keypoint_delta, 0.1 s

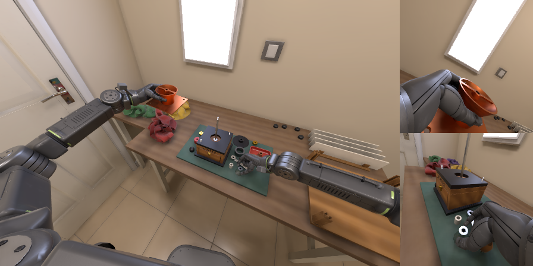R 180 527 308, -43 90 -8, -19 0 98, 16, tips 13 19 105, 13 60 105, 5 36 62, -9 33 55, -18 33 50. L -145 282 525, 97 23 -2, -6 15 -99, 62, tips 12 1 105, 17 -81 107, 3 -67 106, -10 -71 102, -24 -89 84. Base. Camera 573, 0 70 71, 100 0 0

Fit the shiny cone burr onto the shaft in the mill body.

R500500500498500510502500490t500509500i500491500m500500500r500500499l500500500 L500499500501499514500503485t502483501i500502500m500507498r500499500l500501501 B500500500
